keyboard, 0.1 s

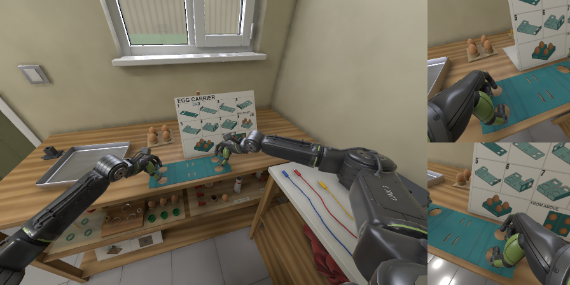R 16 485 497, -48 86 -14, -27 0 96, 24, tips 17 20 107, 17 74 107, 6 43 74, -10 41 66, -22 39 59. L -226 489 430, 48 86 13, 27 0 -96, 25, tips 16 -19 107, 16 -75 108, 6 -44 74, -10 -40 67, -22 -39 59. Base. Camera 519, 0 61 79, 100 0 0

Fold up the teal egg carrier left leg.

R> r1 L> r2 x1
